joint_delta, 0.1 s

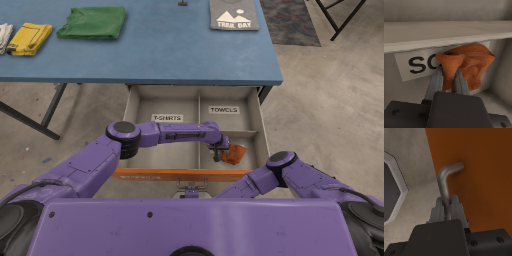R joints 38 13 58 111 -144 -125 74, 215 1 671, 63 0 -77, 77 0 63, 14. L joints 56 -4 73 59 -85 -47 64, 392 -162 629, -8 -43 -90, -17 -88 44, 21. Torso joints 735. Base. Head 0 63. Camera 113 0 1431, 45 0 -89, 0 -100 0

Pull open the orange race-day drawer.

R502499498500501502496486 L509495495504501488519511 B500500500
